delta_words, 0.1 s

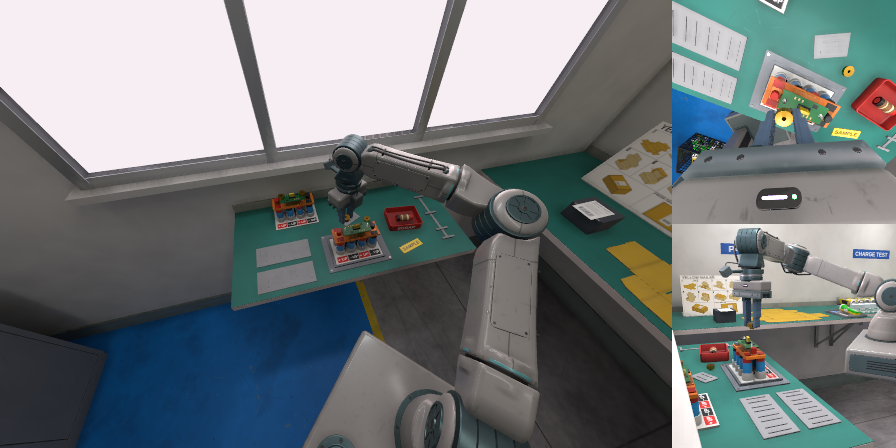R 31 522 471, -2 100 0, 73 1 68, 25. Base. Head 32 50. Camera 695, 0 76 65, 100 0 0

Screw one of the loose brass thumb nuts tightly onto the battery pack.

R left 1 down 9 away 1 close 6 B500500500
